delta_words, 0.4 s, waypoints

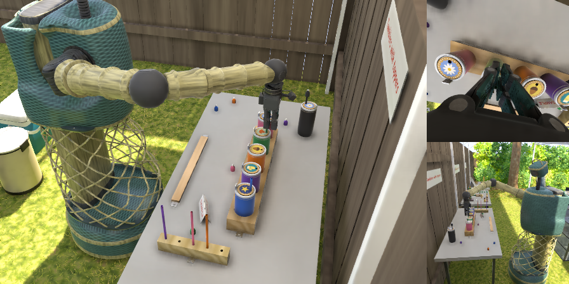R 216 947 1278, 2 100 -1, -27 0 -96, 6. Base. Camera 1147, 0 63 78, 100 1 0

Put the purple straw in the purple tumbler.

R right 0 tipleft 1 open 17 B500500500
